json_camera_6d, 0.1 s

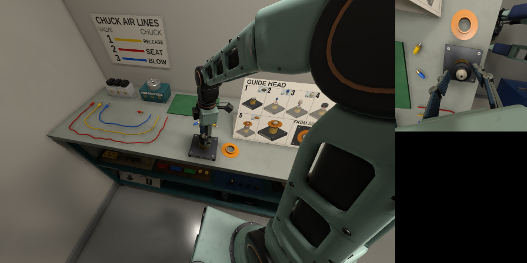R 33 21 603, 0 65 76, 23 74 -63, 66. Base. Camera 568, 0 -65 -76
{"arm": {"position": [0.033, 0.021, 0.603], "rotation": [0.973, -0.176, 0.147, 0.229, 0.743, -0.629], "gripper": 0.066}, "base": [0.000, 0.000, 0.000]}

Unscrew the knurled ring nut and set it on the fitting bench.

{"arm": {"position": [0.033, 0.021, 0.603], "rotation": [0.965, 0.204, -0.166, -0.263, 0.736, -0.623], "gripper": 0.066}, "base": [0.000, 0.000, 0.000]}
